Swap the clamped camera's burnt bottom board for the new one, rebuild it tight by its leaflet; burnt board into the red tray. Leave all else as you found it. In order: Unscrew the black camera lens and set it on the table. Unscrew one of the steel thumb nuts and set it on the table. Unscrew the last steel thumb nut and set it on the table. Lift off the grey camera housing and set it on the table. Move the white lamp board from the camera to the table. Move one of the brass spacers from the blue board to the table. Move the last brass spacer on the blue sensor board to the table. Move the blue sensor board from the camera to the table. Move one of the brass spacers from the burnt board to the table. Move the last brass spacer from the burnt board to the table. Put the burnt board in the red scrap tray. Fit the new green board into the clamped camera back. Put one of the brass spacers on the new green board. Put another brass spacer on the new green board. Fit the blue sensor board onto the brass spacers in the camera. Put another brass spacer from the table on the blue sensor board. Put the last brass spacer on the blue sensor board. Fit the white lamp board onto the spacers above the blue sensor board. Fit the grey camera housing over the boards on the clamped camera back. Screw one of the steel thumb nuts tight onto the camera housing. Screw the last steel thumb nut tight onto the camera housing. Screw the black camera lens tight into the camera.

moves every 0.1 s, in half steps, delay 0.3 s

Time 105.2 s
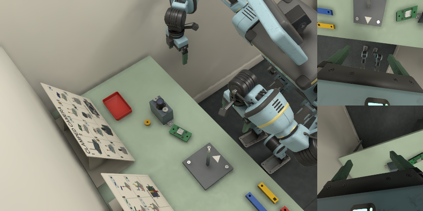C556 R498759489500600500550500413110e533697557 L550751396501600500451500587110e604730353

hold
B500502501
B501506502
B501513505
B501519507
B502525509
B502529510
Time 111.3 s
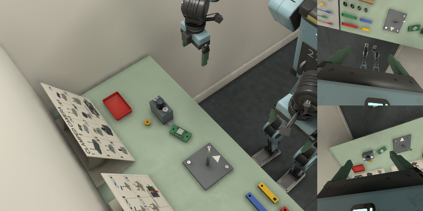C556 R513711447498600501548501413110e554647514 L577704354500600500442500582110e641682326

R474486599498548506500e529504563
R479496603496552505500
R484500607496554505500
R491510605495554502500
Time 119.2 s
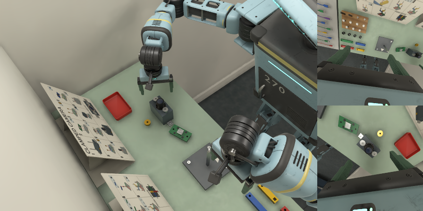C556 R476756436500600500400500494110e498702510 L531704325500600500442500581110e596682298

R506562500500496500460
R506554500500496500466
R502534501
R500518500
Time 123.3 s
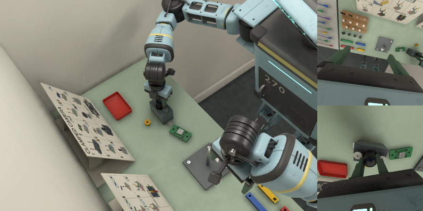C556 R477779436500600500598500478033e498707509 L531704325500600500442500581110e596682298

R500500500500392500500e500494500
R500500500500392500500
R500500500500392500500
R500500500500394500500
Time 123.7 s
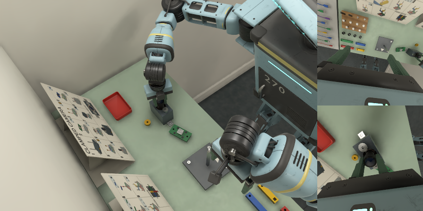C556 R477779436500600500588500548033e498706509 L531704325500600500442500581110e596682298

R500500500500394500500
R500500500500392500500e498492499
R500500500500392500500
R500500500500392500500
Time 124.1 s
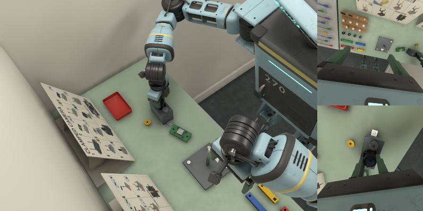C556 R477779436500600500524500597033e498706509 L531704325500600500442500581110e596682298

R500500500500392500500
R500500500500396500500
R500500500500422500500
R500500500500452500500
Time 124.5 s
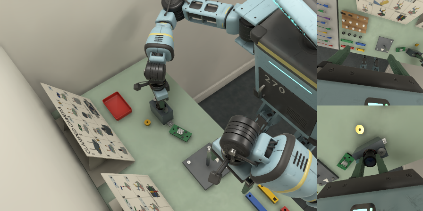C556 R477779437500600500437500578033e498706509 L531704325500600500442500581110e596682298

R500500500500476500500
hold
hold
R500500500500500500513
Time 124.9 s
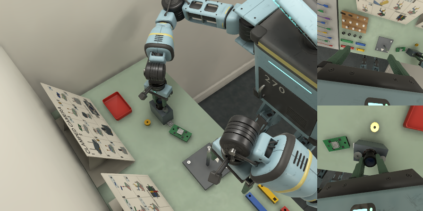C556 R477779437500600500411500546033e498706509 L531704325500600500442500581110e596682298

hold
hold
hold
R500500500500504500500
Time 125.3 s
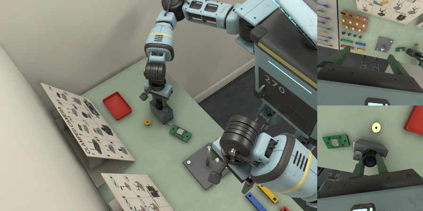C556 R477779437500600500411500545046e498706509 L531704325500600500442500581110e596682298

R500500500500526500500e499494497
R500500500500552500500
R501500498500578500500
R500500500500598500500
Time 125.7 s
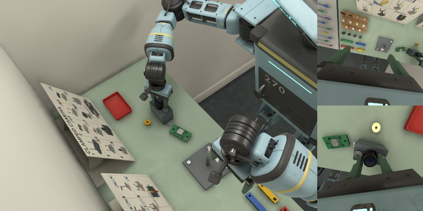C556 R477779437500600500413500548046e498705509 L531704325500600500442500581110e596682298

R500500500500606500500
R500500500500608500500e498498499
R500500500500608500500
R500500500500606500500
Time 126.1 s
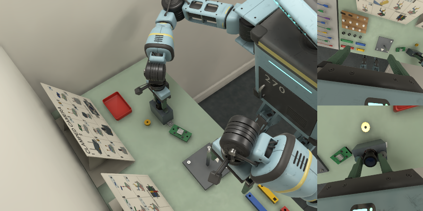C556 R477778436500600500459500591046e498706509 L531704325500600500442500581110e596682298

R500498500500608500500
R500500500500608500500
R500500500500608500500e500498500
R500502500500606500500
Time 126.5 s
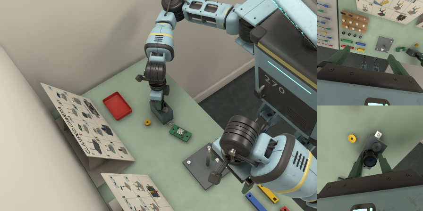C556 R477779436500600500538500592046e498706509 L531704325500600500442500581110e596682298

R500500500500608500500
R500500500499608497500
R500500500498608499500
R500500500500608500500e500496500
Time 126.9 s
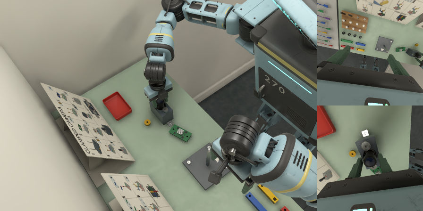C556 R477779436500600500597500525046e498707509 L531704325500600500442500581110e596682298

R500500500500608500500
R500500500500608500500
R500502500501608498500
R500500500500606500500
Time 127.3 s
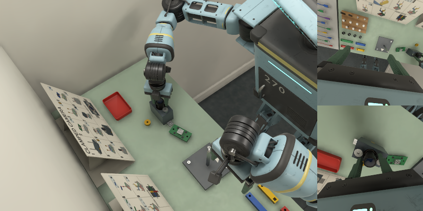C556 R477778436500600500589500454046e498707509 L531704325500600500442500581110e596682298

R500498500500608500500e499496502
R499500502500606500500
R500500500500606500500
R500500500500608500500
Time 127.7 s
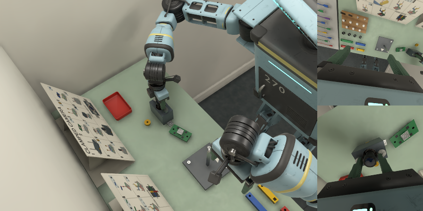C556 R477779436500600500527500404046e498707509 L531704325500600500442500581110e596682298

R500500500500610500500
R500500500500608500500e501496503
R500500500500608500500
R500500500500602500500
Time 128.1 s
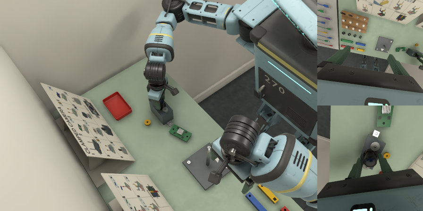C556 R477779437500600500448501415046e498708509 L531704325500600500442500581110e596682298

R500502500500578500500
R498500499499550502500
R500500500499522502500
R502500501500506500500
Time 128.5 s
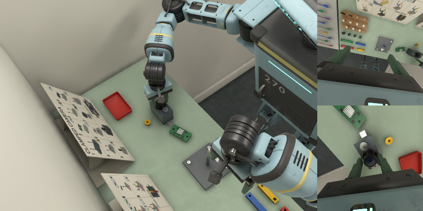C556 R477779436501600500402501481046e498708509 L531704325500600500442500581110e596682298

hold
R500500500500500500475
hold
hold
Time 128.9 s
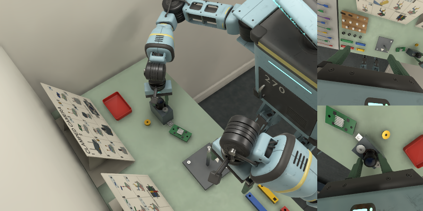C556 R477779437500600500400500492046e498708509 L531704325500600500442500581110e596682298

hold
hold
hold
R500500500500474500500
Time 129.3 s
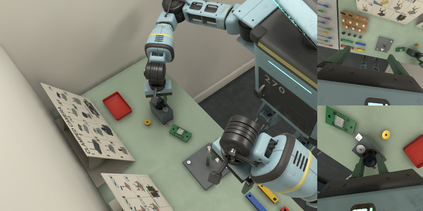C556 R477779437500600500400500492033e498708509 L531704325500600500442500581110e596682298

R500500500500446500500
R500500500500420500500
R500500500500402500500e498492499
R500500500500394500500
R500500500500394500500
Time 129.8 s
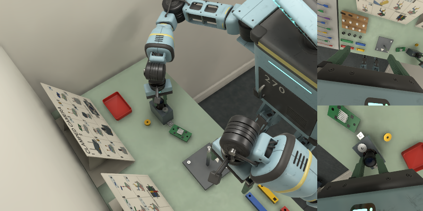C556 R477779436500600500410500456033e498708509 L531704325500600500442500581110e596682298

R500500500500392500500
R500500500500392500500
R502500501500392500500
R502498501500392500500e499492497
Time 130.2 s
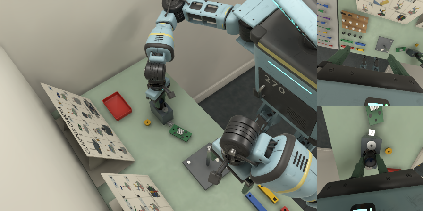C556 R477779436500600500460500408033e498708509 L531704325500600500442500581110e596682298

R502500501500392500500
R502500501500392500500
R500500500500392500500
R500500500500392500500
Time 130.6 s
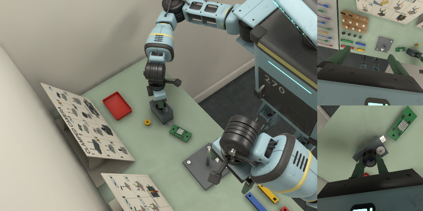C556 R477778436501600500550499414033e498707509 L531704325500600500442500581110e596682298

R502500501500392500500e498494499
R500498500500394500500
R500500500500394500500
R500500500499392502500
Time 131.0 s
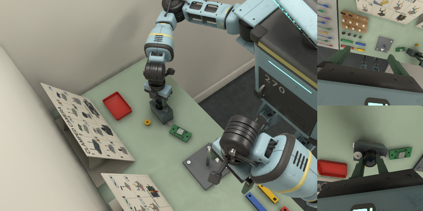C556 R477778436501600500598499479033e498707509 L531704325500600500442500581110e596682298

R500500500499392502500
R500500500500392500500e500492500
R500498500500390500500
R500500500500394500500
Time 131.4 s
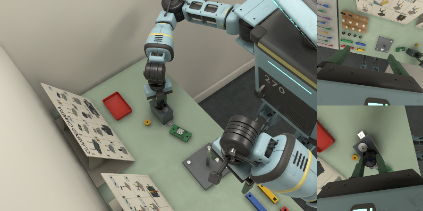C556 R477778436501600500583499556033e498707509 L532704325500600500442500581110e596682298

R500500500500392500500
R500500500500392500500
R500500500498392499500
R500500500498392499500e499492502
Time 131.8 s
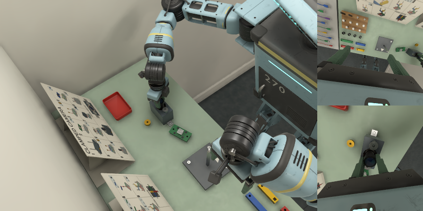C556 R477778436501600501525499597033e498706508 L531704325500600500442500581110e596682298

R500498500500392500500
R500498500500398500500
R500500500498422499500
R500500500500452500500
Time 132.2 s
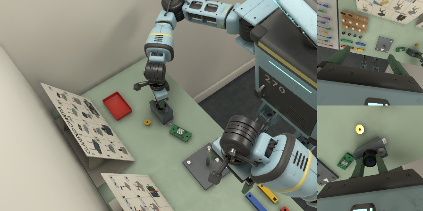C556 R477778437500600501445500584033e498705508 L531704325500600500442500581110e596682298

R500500500500476500500
hold
hold
R500500500500500500513
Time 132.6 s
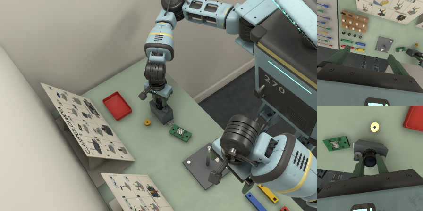C556 R477778437500600500411500546033e498705509 L532704325500600500442500581110e596682298

hold
hold
hold
R500500500500506500500
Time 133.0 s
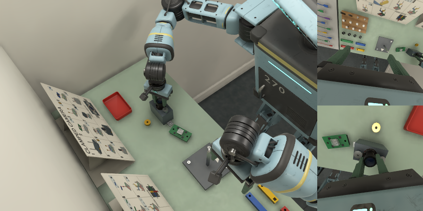C556 R477778437500600500411500545045e498705509 L531704325500600500442500581110e596682298

R500500500500526500500
R500500500500550500500
R500500500500578500500
R500500500500598500500e500496500
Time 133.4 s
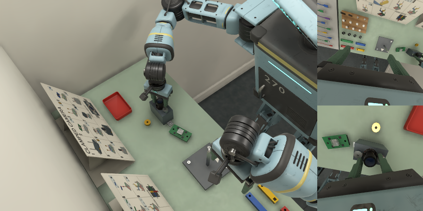C556 R477778437500600500413500549046e498705509 L531704325500600500442500581110e596682298

R500500500500606500500
R500500500500608500500
R502502501500608500500
R500500500500608500500
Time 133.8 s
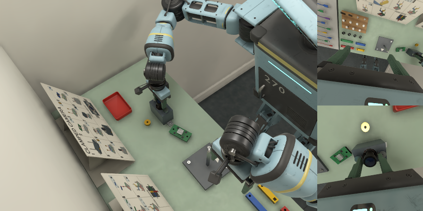C556 R477778437500600500458500591046e498705509 L531704325500600500442500581110e596682298

R500500500500608500500e499494502
R500500500500608500500
R500498500500608500500
R500500500500608500500
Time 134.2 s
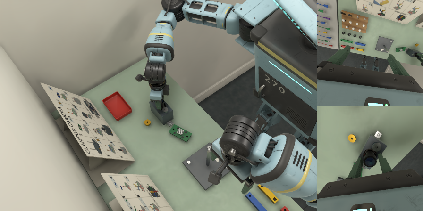C556 R477778437500600500538499592046e498706509 L531704325500600500442500581110e596682298

R500500500500608500500
R500500500500608500500
R500500500500608500500e500498500
R500500500500608500500
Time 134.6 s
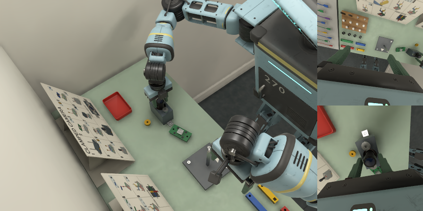C556 R477778436500600500594500535046e498707509 L531704325500600500442500581110e596682298

R500500500498606499500
R500502500498606499500
R500500500500608500500
R500500500500608500500e499498497
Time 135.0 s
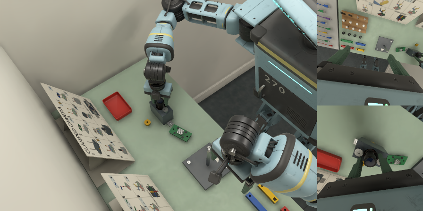C556 R477778436500600500589500454046e498707509 L531704325500600500442500581110e596682298

R500500500500606500500
R500500500500606500500
R500500500500608500500
R498500499498608499500
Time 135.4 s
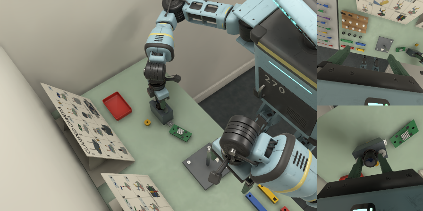C556 R477778436500600500527500404046e498707509 L531704325500600500442500581110e596682298

R500500500498608499500e500498500
R500500500500608500500
R501498498500608500500
R500500500500602500500
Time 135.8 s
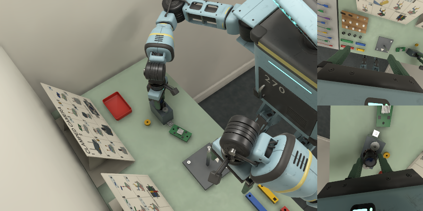C556 R477778437500600500439500420046e498708509 L531704325500600500442500581110e596682298

R500500500500578500500
R500500500500548500500
R500500500500524500500
hold
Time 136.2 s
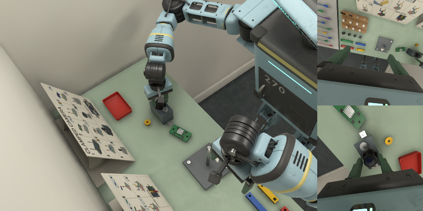C556 R477778436500600500403500476046e498709509 L531704325500600500442500581110e596682298

hold
R500500500500500500475
hold
hold
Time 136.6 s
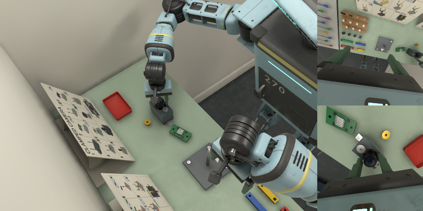C556 R477778436500600500400500492046e498709509 L531704325500600500442500581110e596682298

hold
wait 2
R500500500500474500500e498492499
R500500500500446500500
R500500500500420500500
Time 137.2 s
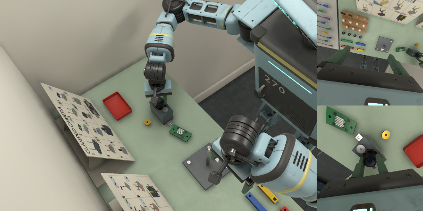C556 R477778436500600500400500492033e498709509 L531704325500600500442500581110e596682298

R500500500500402500500
R500500500500394500500
R500500500500392500500
R500500500500394500500e499494497
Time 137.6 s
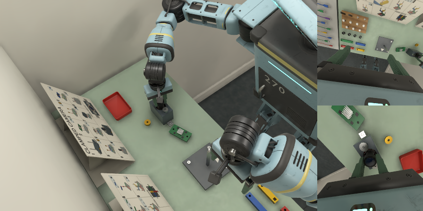C556 R477778436500600500415500447033e498708509 L531704325500600500442500581110e596682298

R500500500500392500500
R500500500500392500500
R500500500500392500500
R500500500500392500500e498494499
